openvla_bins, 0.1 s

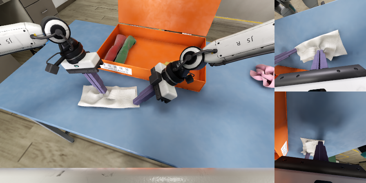R -1 40 512, -61 50 61, 9 81 -58, 0. L -144 -7 534, 29 62 73, -92 -2 39, 2. Base. Head 0 55. Camera 461, 0 -57 -82

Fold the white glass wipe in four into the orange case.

128 127 127 128 128 128 0 128 128 128 128 128 128 0 128 128 128 128 128
